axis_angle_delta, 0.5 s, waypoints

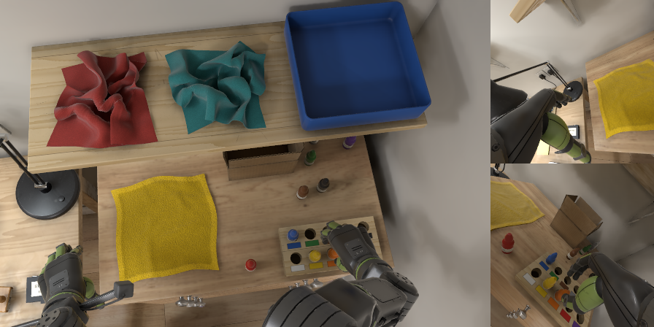R 284 -558 109, 3 -1 -100, 98 -18 4, 35, tips 15 22 124, 23 71 125, 6 72 125, -10 41 66, -21 39 59. L 483 -94 178, 0 0 -100, -100 0 0, 96, tips 15 12 123, 21 -106 124, 4 -106 125, -13 -107 122, -28 -104 102. Base. Camera 283 -323 1044, 27 -17 -95, -50 -86 1

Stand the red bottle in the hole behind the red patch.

right position: 6.6 16.1 -0.8; rotation: 0.03 0.24 0.97 7.4; gripper: 3.5; thumb: 0.0 0.0 0.0; index: 0.0 0.1 0.0; middle: 0.0 0.0 0.0; ring: 0.0 0.0 0.0; little: 0.0 0.0 -0.1
left position: 0.0 0.0 0.0; rotation: -0.86 -0.49 0.12 0.1
